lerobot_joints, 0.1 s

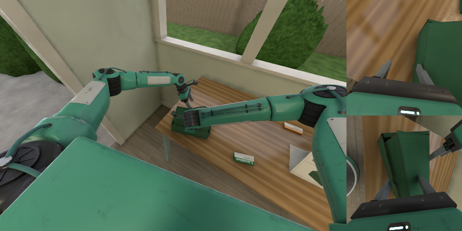R joints 89 8 -114 109 49 -75 18, 518 58 120, 50 4 -86, 86 8 50, 75. L joints 77 30 -97 71 108 -53 -54, 702 107 87, 4 -50 -87, -100 -9 0, 70. Torso joints 682. Base. Camera 127 27 685, 57 21 -79, 35 -94 0
{"right_j1.pos": 89.0, "right_j2.pos": 7.9, "right_j3.pos": -114.3, "right_j4.pos": 109.2, "right_j5.pos": 49.2, "right_j6.pos": -74.7, "right_j7.pos": 18.3, "right_grip.pos": 69, "left_j1.pos": 76.8, "left_j2.pos": 30.3, "left_j3.pos": -97.1, "left_j4.pos": 71.3, "left_j5.pos": 108.2, "left_j6.pos": -53.0, "left_j7.pos": -53.9, "left_grip.pos": 64, "t1.pos": 682.2, "forward.pos": 0.0, "left.pos": 0.0, "turn_left.pos": 0.0}

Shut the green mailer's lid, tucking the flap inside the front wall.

{"right_j1.pos": 88.3, "right_j2.pos": 8.9, "right_j3.pos": -111.3, "right_j4.pos": 104.8, "right_j5.pos": 63.2, "right_j6.pos": -71.7, "right_j7.pos": 8.7, "right_grip.pos": 68, "left_j1.pos": 80.1, "left_j2.pos": 33.2, "left_j3.pos": -97.5, "left_j4.pos": 73.7, "left_j5.pos": 108.1, "left_j6.pos": -52.9, "left_j7.pos": -54.0, "left_grip.pos": 59, "t1.pos": 682.4, "forward.pos": -0.1, "left.pos": 0.0, "turn_left.pos": 0.0}
